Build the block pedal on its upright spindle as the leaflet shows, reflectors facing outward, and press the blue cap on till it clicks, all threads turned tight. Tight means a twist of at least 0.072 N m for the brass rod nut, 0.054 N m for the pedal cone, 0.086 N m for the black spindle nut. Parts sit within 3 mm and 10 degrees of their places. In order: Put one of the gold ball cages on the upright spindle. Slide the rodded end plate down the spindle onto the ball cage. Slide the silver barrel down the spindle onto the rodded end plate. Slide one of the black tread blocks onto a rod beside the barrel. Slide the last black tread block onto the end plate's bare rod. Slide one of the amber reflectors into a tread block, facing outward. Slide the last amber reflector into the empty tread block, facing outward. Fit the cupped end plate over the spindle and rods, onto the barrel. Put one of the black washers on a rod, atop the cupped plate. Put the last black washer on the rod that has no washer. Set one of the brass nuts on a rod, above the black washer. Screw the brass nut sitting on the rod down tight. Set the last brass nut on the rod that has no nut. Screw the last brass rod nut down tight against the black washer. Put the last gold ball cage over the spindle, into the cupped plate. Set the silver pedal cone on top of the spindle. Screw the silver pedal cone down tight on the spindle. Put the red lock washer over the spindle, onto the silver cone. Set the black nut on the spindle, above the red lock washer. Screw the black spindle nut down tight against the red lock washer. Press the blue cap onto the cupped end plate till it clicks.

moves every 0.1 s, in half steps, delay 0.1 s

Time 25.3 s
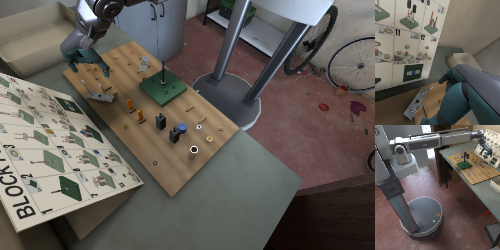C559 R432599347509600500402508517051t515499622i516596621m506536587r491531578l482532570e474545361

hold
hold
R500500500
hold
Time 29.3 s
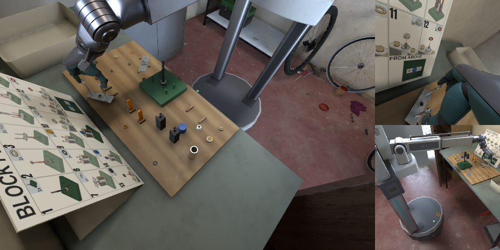C559 R431609347508600502403508521043t515504622i516588622m506536587r491531578l482532570e473553360

Ri500497500
Ri499495501
Ri499492501
hold
Rt500504501i501491500m500500498r500500498l501500499
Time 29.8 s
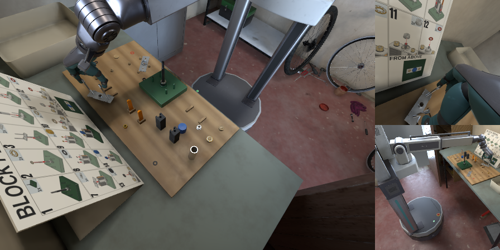C559 R431609347508600502403508521040t515504622i515581623m506536587r491531578l482532570e473553360

Rt500505501m501498496r500499496l501500497
Rm501498496l501499496
Rt500506500i500494500m500498496r500499496l501499496
Rt500505499m500498496r500499496l501499496
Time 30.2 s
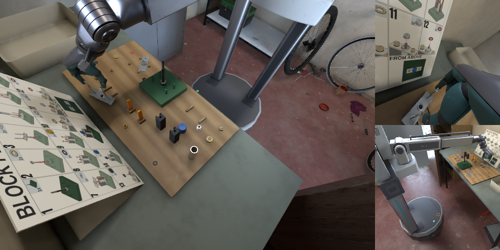C559 R431609347508600502403508521031t515508623i516575623m507534583r492530575l482531567e473553360

Rt500505499i500494499m500499496r500499496l501500497
Rt500506499i500493499r500499496
Ri500494499m500500497r500500497
Rr500500497
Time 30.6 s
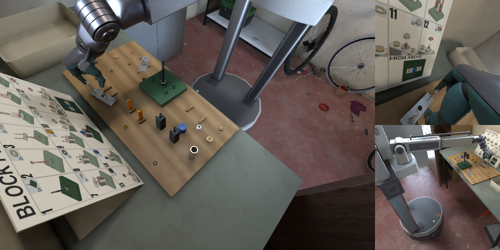C559 R431609347508600502403508521020t515515622i516567622m507533579r492529571l483531563e473553360

Rt500502500m500500498
Rt500502500i500498500
Rt500502500i500497500r500500498
Rt500502500i500497500
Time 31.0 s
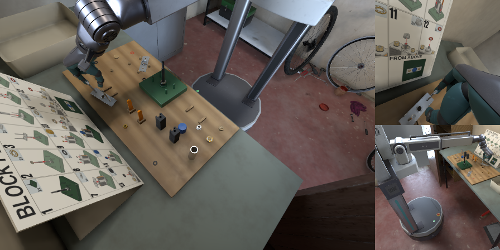C559 R431609347508600502403508521015t515518622i516564622m507533577r492530570l483531562e473553360

Rt500503500i500496500
Rt500504500i500496500
Rt500506500i501495499
Rt500506500i501494499
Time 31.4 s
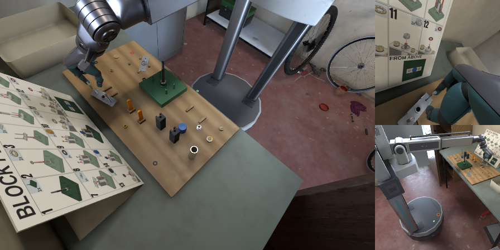C559 R431609347508600502403508521009t516522622i516560622m507533577r492530570l483531562e473553360

Rt500505499i501495499
Rt500504499i501496499
Rt500505499i501495499
hold
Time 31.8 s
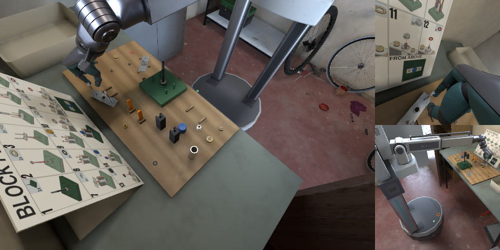C559 R431609347508600502403508521001t516528621i517554621m507533577r492530570l483531562e473553360

Rt500503500i500497499
Rt500504500i500496499
Rt500504500
Rt499500501i500501500m499503510r499502508l499501509
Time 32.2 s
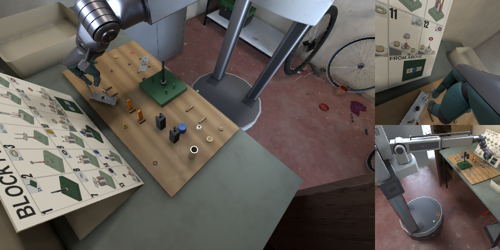C559 R431609347508600502403508521000t516533621i518550619m507533577r492530570l483531562e473553360

Rt499502501
Rt499503501
Rt500505500
Rt500505500
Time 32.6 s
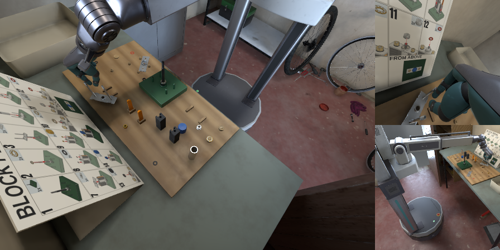C559 R431609347508600502403508521000t515535622i517552620m506536587r491532579l482532571e473553360

Rt500505500
Rt500504500
Rt500504500
Rt500505500
Rt500501500i499503501
Rt500497500i499506502
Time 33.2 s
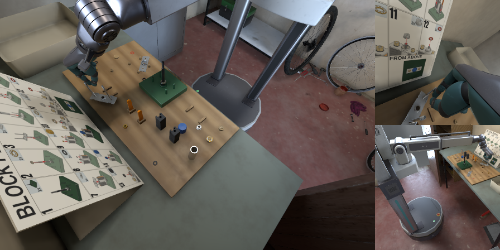C559 R431609347508600502403508521000t515540623i517553620m506537587r491532579l482532571e473553360

Rt500494499i499509502
Rt500491500i499510502
Rt500489500i499511502
Rt500488500i499511501
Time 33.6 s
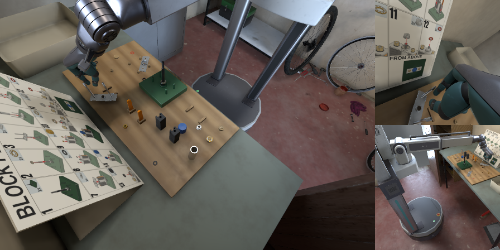C559 R431609347508600502403508521001t515533622i516563622m506536587r491532579l482532571e473553360

Rt500488500i499511501
Rt500488500i499511500
Rt500488500i500512500
Rt500488500i500512500
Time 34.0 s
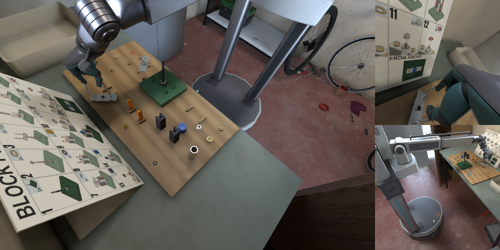C559 R431609347508600502403508521022t515519622i515576623m506536587r491532579l482532571e473553360

Rt500488500i500512499
Rt500488500i500511499
Rt500489500i500510498
hold
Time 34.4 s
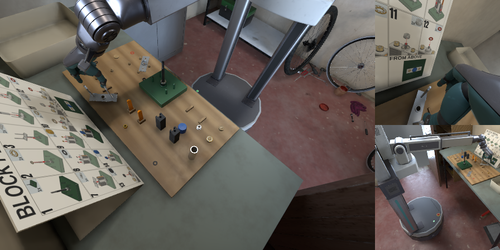C559 R431609347508600502403508521043t515505622i515590622m506536587r491532579l482532571e473553360

hold
hold
hold
R498494500
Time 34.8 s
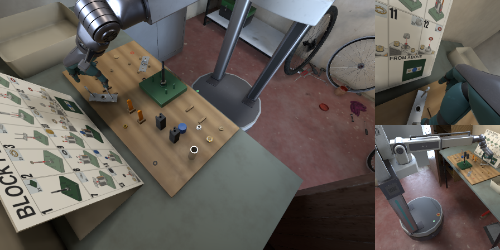C559 R431609347508600502403508521051t515499622i515595621m506536587r491532579l482532571e473553360

R498484500
R500478500
R500478500500500498500
R500484500
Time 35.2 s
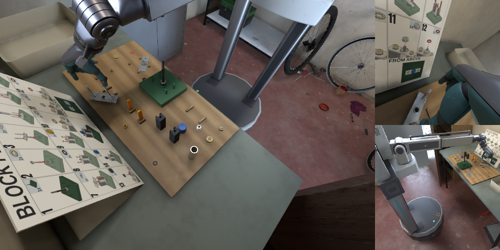C559 R431606347508600502403508521052t515499622i515595621m506536587r491532579l482532571e473550360

hold
hold
hold
hold
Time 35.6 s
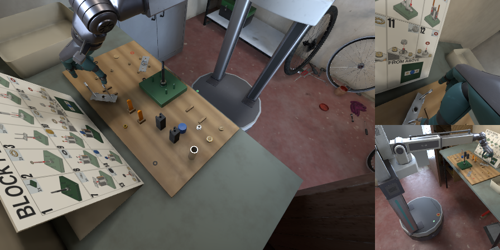C559 R431604347509600502403508521052t515499622i515595621m506536587r491532579l482532571e473549360

R500492500
R500486500
R500484500
R498486500
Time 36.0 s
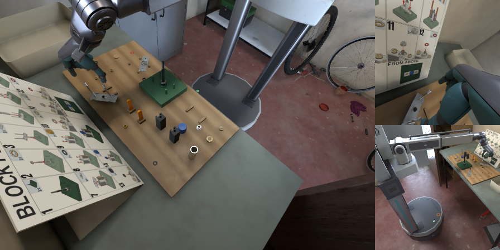C559 R431602347509600502403508521052t515499622i515595621m506536587r491532579l482532571e473547360

R498492500
hold
R500500500
hold
R502498500
R505496508
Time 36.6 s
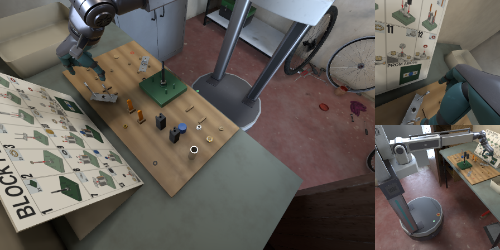C559 R431601347509600502403508521052t515499622i515595621m506536587r491532579l482532571e473546360

R513496519
R520494529
R522496533
R518502529
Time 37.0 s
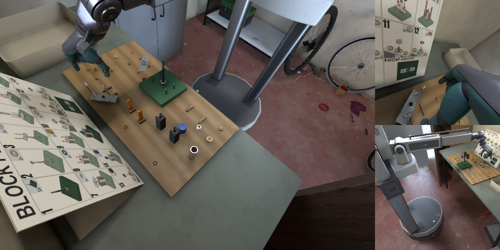C559 R434600352509600502403508521052t515499622i515595621m506536587r491532579l482532571e477545365

R513508519
R507506510
hold
hold
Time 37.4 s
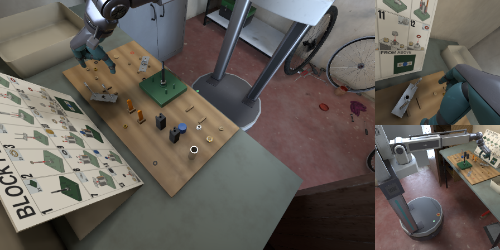C559 R436601355509600502403508521052t515499622i515595621m506536587r491532579l482532571e479546368

hold
R495498486500498500500
R492494473502494498500
R488492463504490498500
R487494459504488498500
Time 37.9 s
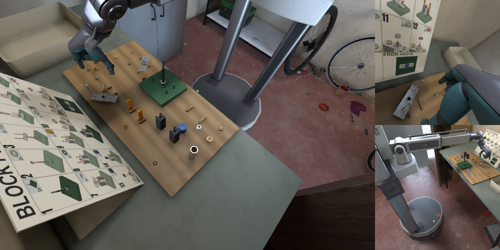C559 R435600352510599503402509518052t515499622i515595621m506536587r491532579l482532571e477545364

R488500463502490498500
R492506473502494498500
R497506488
hold
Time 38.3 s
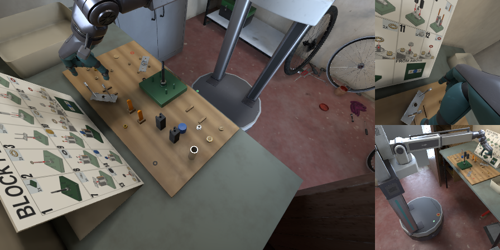C559 R433600345511599506401510512052t515499622i515595621m506536587r491532579l482532571e474545358

R500500500
hold
R500502498i500498501
R498510498i500499500l501501500
R498518498500498500500t500505500i500495501m501499497r500499497l501500498
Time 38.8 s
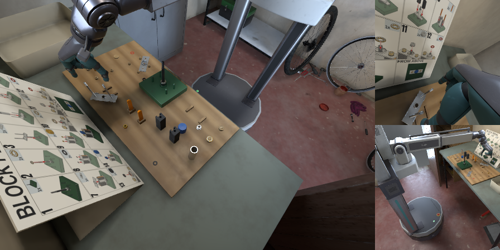C559 R433601345511599506401510512051t515499622i515594621m506536587r491532579l482532571e475546358

R498524500t500500499i500499500m501500500r500500499l501501500
R500526500t500500499
R502524500t500504500i500496501m500500499r500499498l501500500
R502520500m500498496r500499496l501499497
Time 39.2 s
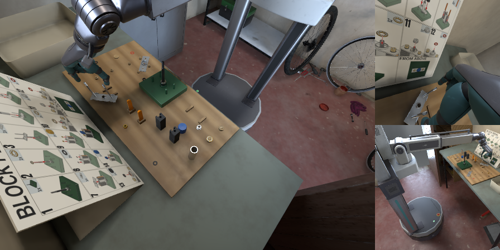C559 R433606345511599506401510512049t515500622i515593621m507536586r491532578l482532570e475550358

R502518500l501499496
R500514500t500499500i500503499m500501502r500500501l500501502
Rt500497500i500505499l500501502
R500502502
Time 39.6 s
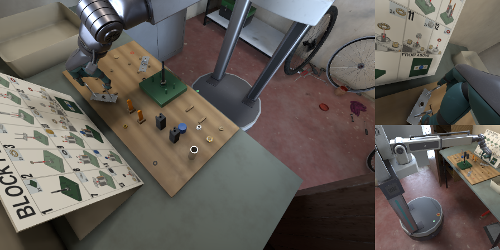C559 R434609345511599506401510512043t515504622i515590622m507535584r491531576l482532568e475553358

Rl500501502
R500500500
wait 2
R500500498t500502500i500498500
Rt500505500i500495501
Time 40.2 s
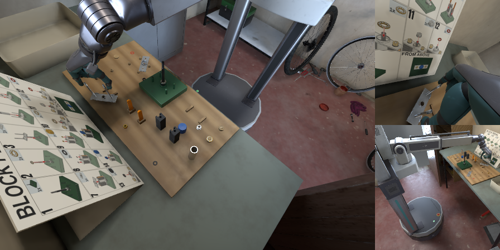C559 R434609345510599506401510512048t515502622i515593622m507536587r491531578l482533570e475553358

Ri500494501
Rt500504500i500493501
Ri500497501
Rt500502500i500499500
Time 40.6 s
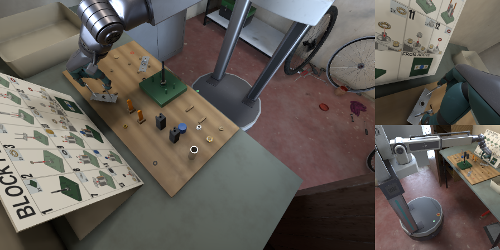C559 R434609345510599506401510512040t515506622i515587623m507536587r491531578l482533570e475553358

Rt500499500i500494501
Rt500503500i500489501m500499497r500499497l501499498
Rm500498496r500499496l501499497
Rt500506500i500494500m500498496l501499496
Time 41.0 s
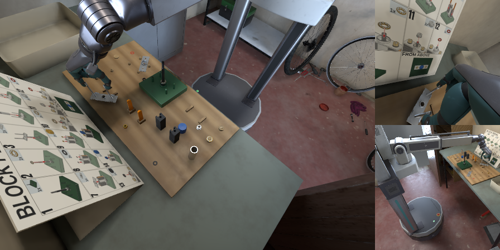C559 R434609345510599506401510512039t515505622i515582623m507536584r491531577l482532568e475553358

Rt500505500m500498496r500499496l501499496
Rm500498496r500499496l501500496
Rm500499496r500499496
R500500500
R500494500m500500497r500500497
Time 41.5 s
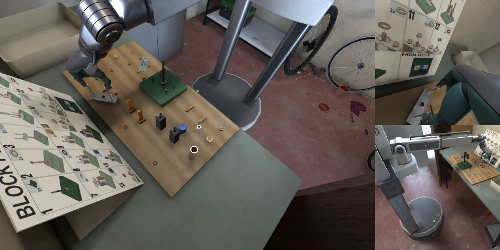C559 R434609345510599506401510512038t515505622i515583623m507533579r491529572l483531563e475553358

R500488500
R502478500500502500500
R504472502500504500500
R510466505500506500500
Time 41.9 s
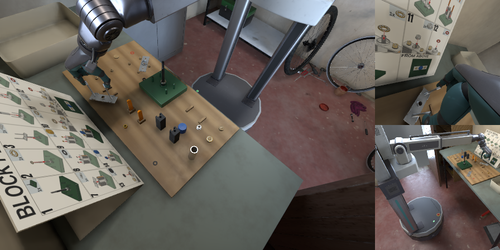C559 R434606345510599506401510512037t515505622i515582623m507533577r492530571l483531562e476549358

R518464507500508500500
R529462512500510500500
R537462514498512502500
R545458517498516502500
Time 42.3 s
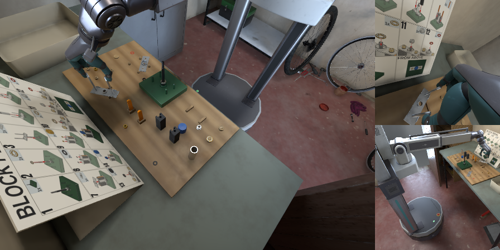C559 R439599347510599505402509519037t515505622i515582623m507533577r492530571l483531562e481543360

R549456519498518502500
R557454522498522502500
R565454524498524502500
R572454529498528502500
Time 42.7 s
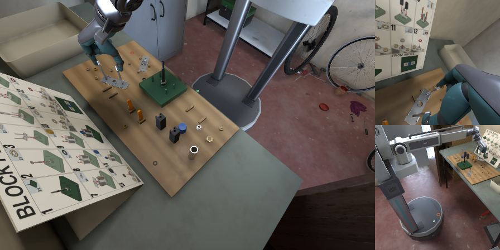C559 R450589351508600501406507532037t515505622i515582623m507533577r492530571l483531562e493535363

R580454531500530502500
R584454532500530502500
R586456532498530502500
R584458534500530502500
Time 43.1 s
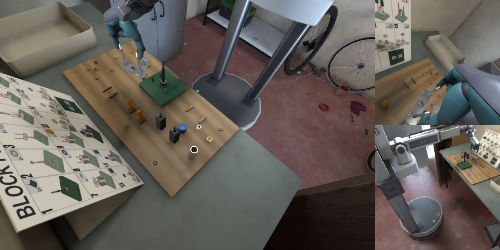C559 R467580358506600498414506551037t515505622i515582623m507533577r492530571l483531562e509527366

R580462531500526502500
R568470526500520502500
R557480522500516500500
R541494515502512498500
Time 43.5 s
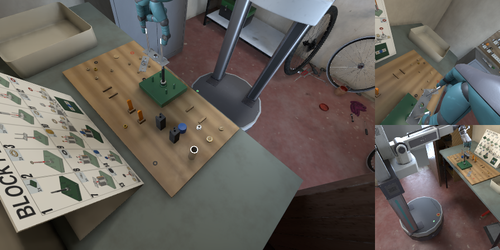C559 R483572364502600496425504565037t515505622i515582623m507533577r492530571l483531562e522522370

R526506508502506498500
R512508503
hold
R498500500
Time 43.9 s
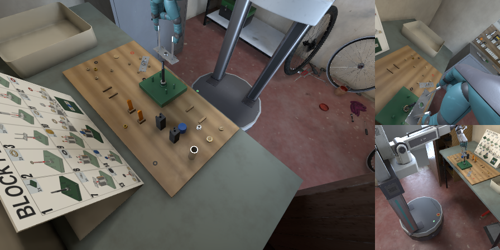C559 R488573366502600497427504569037t515505622i515582623m507533577r492530571l483531562e525523371

hold
hold
hold
R492504495
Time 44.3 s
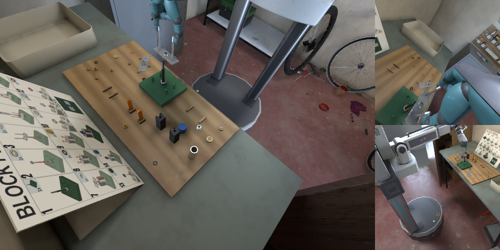C559 R488573366503600497427504568037t515505622i515582623m507533577r492530571l483531562e525523371

R489508489502498500500
R487510489502496502500
R489512491502496502500
R494512496
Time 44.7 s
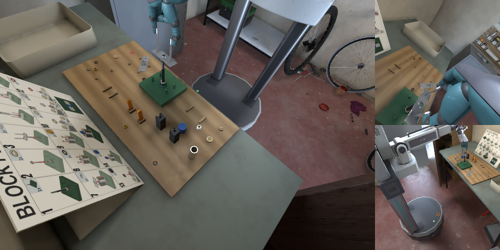C559 R486574364502600498426503567037t515505622i515582623m507533577r492530571l483531562e523525369

R498510498
R498510500
R498512500
R498516500
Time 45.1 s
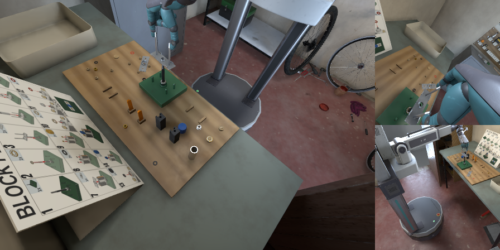C559 R486577364502600498426502567037t515505622i515582623m507533577r492530571l483531562e523527368

R498520500
R498522500
R500520500
R500516500
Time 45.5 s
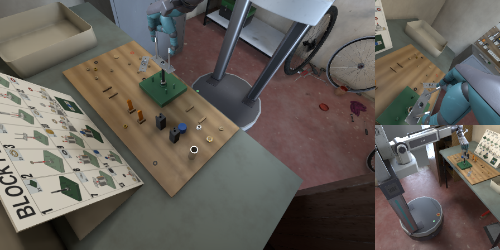C559 R486581364502600498426502567037t515505622i515582623m507533577r492530571l483531562e523531368

R498514500
R498514498
R498514498
R498518500
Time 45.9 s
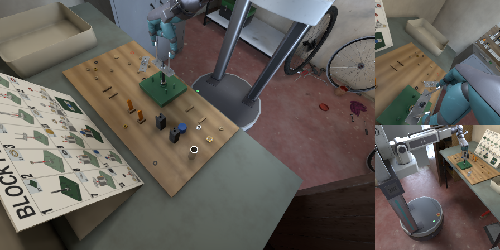C559 R486584364502600498426502567037t515505622i515582623m507533577r492530571l483531562e523533368

R498524500
R498532500
R500538500
R498536500
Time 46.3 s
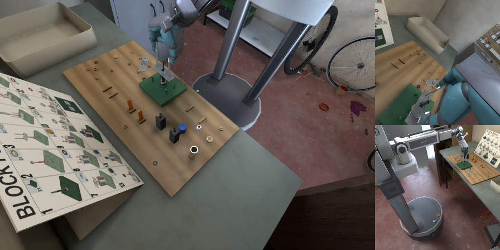C559 R486590364502600498426502567037t515505622i515582623m507533577r492530571l483531562e523539368

R498534500
R498526500
R500522500
R500516500
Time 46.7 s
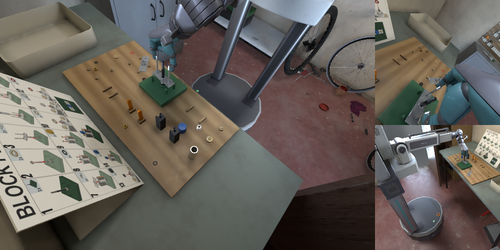C559 R486597364502600498426502567037t515505622i515582623m507533577r492530571l483531562e523544368

R498510500
R498504500
hold
hold
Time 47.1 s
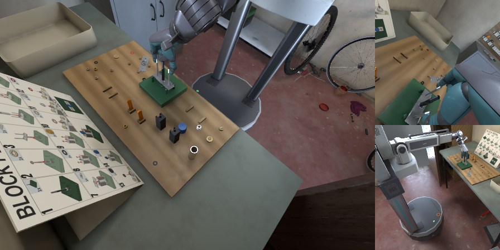C559 R486599364502600498426502567037t515505622i515582623m507533577r492530571l483531562e523545368

Rt500504500i500497500r500500498
Rt500501500i500499500r500500499
Rt500499500i500501500r500500501
Rr500500501
R498498500t500499500i500501500r500500499
R498496500t500499500i500501500r500500499
R498488500t500496500i500503500
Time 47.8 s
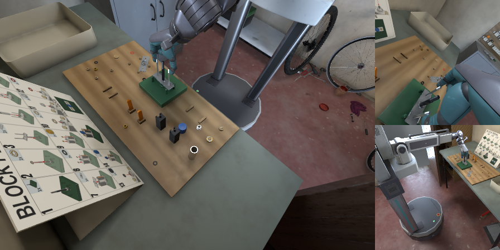C559 R486599364502600498426503567040t515504622i515584623m507533577r492530571l483531563e523545368

R500478500t500494500i500508499m500501503r500500502l500500502
R500470500t500497500i500508499m500502506r500501503l500500504
R498466500t500500499i500506499m500502508l500501506
R498476498i500503499r500501503l500501506
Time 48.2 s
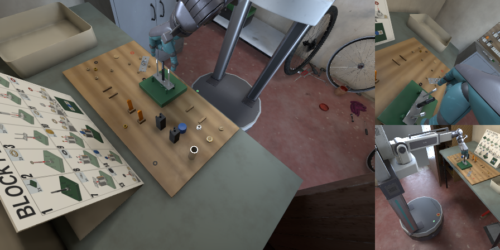C559 R486593364502600498426503567048t515500622i515592622m507535582r492530574l483531566e523540368

Rt500501500m499501504r500501503l500500504
Ri500501500l500501502
Ri500501500m500501502l500501502
hold
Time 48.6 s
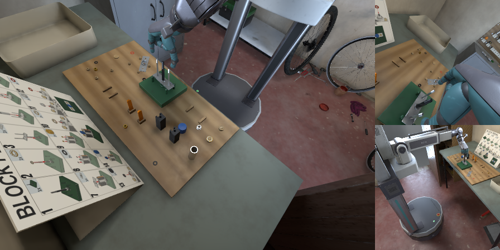C559 R486592363502600498426503567049t515500622i515594621m506536586r492532578l482532569e523539368

hold
Rt500499500i502502500m499503507l500500501
Rt500495500i504506499m498518524
Rt500492500i506508498m498540534
R498500500t500491500i506508498m500559529
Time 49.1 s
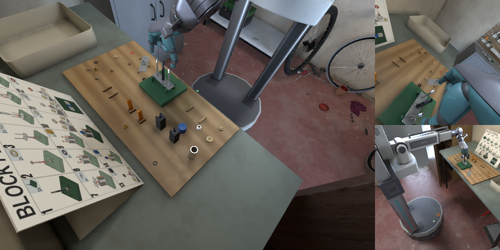C559 R486592363502600498426503567058t515498622i518597621m505545602r492532578l482532570e523539368

Ri505505499m501546514
Rm502530502
Rm501515499
hold
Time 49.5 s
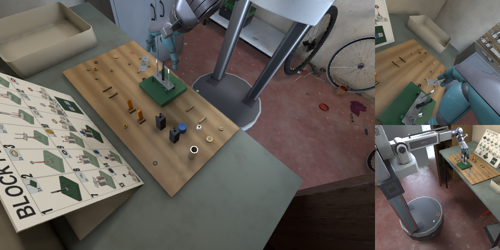C559 R486592363502600498426503567093t515490622i524603619m506599623r492532578l482532570e523539368

R500498496t500502500i500498501m500496500
R505494486t500506500i500495502m500490500
R510490475t500509500i500492503m500489500
R513484461500498500500t500511500i500490503m500490500
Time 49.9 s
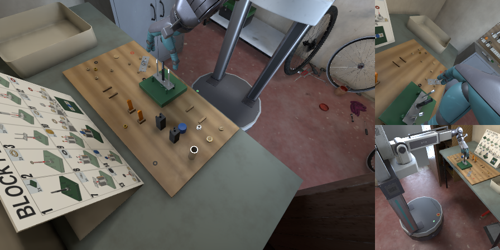C559 R487591362502600498426502567089t515494622i524600620m506597623r492532578l482532570e524538366

R517480451t500510499i500489502m500490499
R522478441502496500500t500510500i500489502m500489500
R527480430t500510500i500489501m500489500
R531488418500496500500t500509500i500489500m500489500
